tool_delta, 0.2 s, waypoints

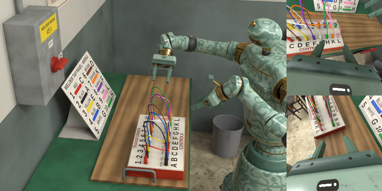R 93 794 1619, -19 70 -69, -97 0 26, 60. L 237 794 1381, -70 61 36, 45 -1 89, 60. Base. Camera 993, 0 48 88, 100 -1 0

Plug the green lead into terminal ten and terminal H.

R500501498500500500500 L501500500500500500501 B500500500
